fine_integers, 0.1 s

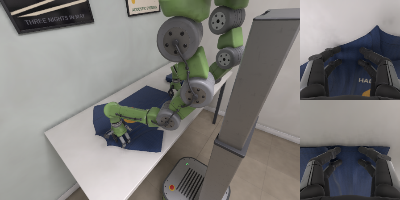R 397 -298 16, 0 0 -100, -100 1 0, 43, tips 18 -30 146, 18 29 146, -18 29 146, -18 -30 146. L 399 302 16, 0 0 -100, 100 -1 0, 45, tips 18 31 146, 18 -31 146, -18 -29 146, -18 30 146. Base. Camera -136 570 694, 57 -59 -57, -75 -65 -8
39701,-29835,1598,-22116,22297,-14,4339,1842,-3029,14647,1842,2911,14590,-1842,2863,14614,-1842,-2951,14616,39865,30153,1583,22283,22099,33,4510,1837,3053,14634,1842,-3057,14637,-1842,-2933,14604,-1842,2969,14626,0,0,0

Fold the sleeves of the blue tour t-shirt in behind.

39631,-29805,1303,-22122,22341,29,3957,1842,-2568,14596,1842,2354,14542,-1842,2361,14564,-1842,-2387,14566,39832,30109,1331,22296,22113,-13,3855,1837,2495,14539,1842,-2299,14490,-1842,-2321,14503,-1842,2355,14476,6,4,-1
